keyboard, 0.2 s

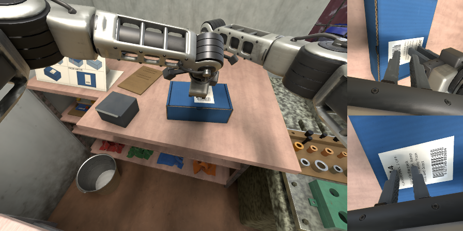R 119 368 480, 0 100 0, -8 0 -100, 22. L 81 303 394, 8 82 57, 18 -57 80, 18. Base. Head 0 49. Camera 468, 0 75 66, 100 0 0

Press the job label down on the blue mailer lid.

R> r4 s1 L> a40 r9 w4 k6 e4 j3
